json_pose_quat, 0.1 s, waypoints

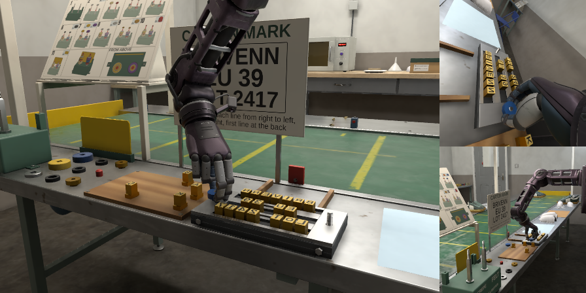R 417 -100 30, 0 -1 -100, -65 -76 1, 21, tips 13 21 104, 20 54 105, 5 56 105, -9 36 47, -18 35 43. Base. Camera -53 -371 242, 84 48 -24, 49 -87 -1
{"arm": {"position": [0.417, -0.100, 0.030], "rotation": [0.004, 0.938, -0.346, 0.002], "gripper": 0.021, "thumb": [0.013, 0.021, 0.104], "index": [0.020, 0.054, 0.105], "middle": [0.005, 0.056, 0.105], "ring": [-0.009, 0.036, 0.047], "little": [-0.018, 0.035, 0.043]}, "base": [0.000, 0.000, 0.000]}

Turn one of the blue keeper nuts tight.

{"arm": {"position": [0.416, -0.100, 0.030], "rotation": [0.001, 0.877, -0.480, -0.001], "gripper": 0.007, "thumb": [0.013, 0.033, 0.101], "index": [0.019, 0.049, 0.104], "middle": [0.005, 0.049, 0.103], "ring": [-0.008, 0.036, 0.047], "little": [-0.018, 0.034, 0.044]}, "base": [0.000, 0.000, 0.001]}
